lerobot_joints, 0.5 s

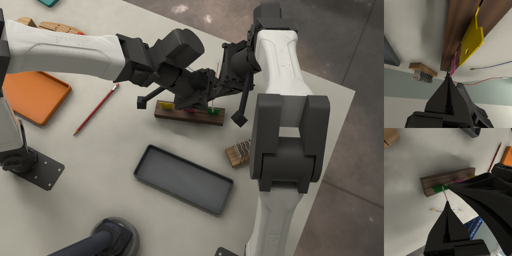R joints 23 34 81 56 55 1, 392 -49 61, -11 58 -81, -39 73 57, 0. L joints 44 16 111 14 72 -22, 354 -35 49, 22 -64 -74, 95 31 1, 0. Camera 22 -205 815, 33 21 -92, 45 -89 -4
{"right_j1.pos": 23.4, "right_j2.pos": 33.6, "right_j3.pos": 80.8, "right_j4.pos": 56.5, "right_j5.pos": 55.0, "right_j6.pos": 1.4, "right_grip.pos": 0, "left_j1.pos": 44.1, "left_j2.pos": 15.6, "left_j3.pos": 111.0, "left_j4.pos": 14.2, "left_j5.pos": 72.2, "left_j6.pos": -21.7, "left_grip.pos": 0}

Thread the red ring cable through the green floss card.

{"right_j1.pos": 23.6, "right_j2.pos": 33.6, "right_j3.pos": 80.8, "right_j4.pos": 56.8, "right_j5.pos": 55.0, "right_j6.pos": 0.0, "right_grip.pos": 0, "left_j1.pos": 44.1, "left_j2.pos": 15.6, "left_j3.pos": 111.0, "left_j4.pos": 14.2, "left_j5.pos": 72.2, "left_j6.pos": -21.7, "left_grip.pos": 0}
